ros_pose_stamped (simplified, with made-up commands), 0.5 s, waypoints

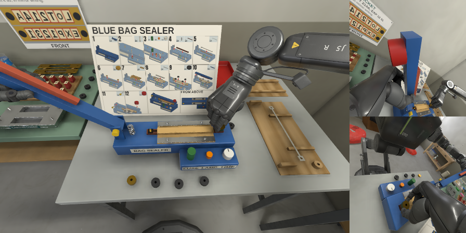R 420 -165 88, 0 0 -100, -60 80 0, 9, tips 16 30 124, 15 63 126, 7 44 71, -10 40 63, -21 39 57. L 432 269 242, -3 -99 -17, -100 3 0, 16, tips 15 -25 124, 15 -66 126, 6 -45 62, -10 -43 55, -22 -41 51. Base. Head -4 40. Camera 166 -5 447, 64 -5 -77, -7 -100 1
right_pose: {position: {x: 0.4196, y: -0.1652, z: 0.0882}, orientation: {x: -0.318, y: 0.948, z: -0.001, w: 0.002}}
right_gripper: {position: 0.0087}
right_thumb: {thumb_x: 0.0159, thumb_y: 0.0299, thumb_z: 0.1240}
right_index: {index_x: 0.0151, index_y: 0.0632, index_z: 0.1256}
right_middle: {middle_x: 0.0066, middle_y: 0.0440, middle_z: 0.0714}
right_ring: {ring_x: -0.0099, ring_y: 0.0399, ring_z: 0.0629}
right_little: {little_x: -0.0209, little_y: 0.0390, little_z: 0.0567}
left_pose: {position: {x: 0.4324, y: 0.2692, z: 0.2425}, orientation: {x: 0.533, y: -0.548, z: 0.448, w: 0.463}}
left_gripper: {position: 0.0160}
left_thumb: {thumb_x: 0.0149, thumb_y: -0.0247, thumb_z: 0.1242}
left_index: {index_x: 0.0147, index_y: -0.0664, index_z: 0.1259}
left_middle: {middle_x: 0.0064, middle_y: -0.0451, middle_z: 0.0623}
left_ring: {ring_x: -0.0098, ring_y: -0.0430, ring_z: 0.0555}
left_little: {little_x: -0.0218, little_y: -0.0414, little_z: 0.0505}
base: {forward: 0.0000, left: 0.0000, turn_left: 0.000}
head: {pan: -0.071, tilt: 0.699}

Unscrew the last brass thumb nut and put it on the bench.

right_pose: {position: {x: 0.4199, y: -0.1658, z: 0.0882}, orientation: {x: -0.802, y: 0.597, z: -0.002, w: 0.003}}
right_gripper: {position: 0.0000}
right_thumb: {thumb_x: 0.0153, thumb_y: 0.0392, thumb_z: 0.1216}
right_index: {index_x: 0.0171, index_y: 0.0494, index_z: 0.1216}
right_middle: {middle_x: 0.0066, middle_y: 0.0442, middle_z: 0.0665}
right_ring: {ring_x: -0.0098, ring_y: 0.0409, ring_z: 0.0580}
right_little: {little_x: -0.0206, little_y: 0.0397, little_z: 0.0529}
left_pose: {position: {x: 0.4320, y: 0.2695, z: 0.2430}, orientation: {x: 0.533, y: -0.548, z: 0.448, w: 0.463}}
left_gripper: {position: 0.0011}
left_thumb: {thumb_x: 0.0172, thumb_y: -0.0397, thumb_z: 0.1210}
left_index: {index_x: 0.0168, index_y: -0.0508, index_z: 0.1216}
left_middle: {middle_x: 0.0064, middle_y: -0.0452, middle_z: 0.0623}
left_ring: {ring_x: -0.0099, ring_y: -0.0432, ring_z: 0.0551}
left_little: {little_x: -0.0214, little_y: -0.0414, little_z: 0.0506}
base: {forward: 0.0001, left: -0.0001, turn_left: 0.000}
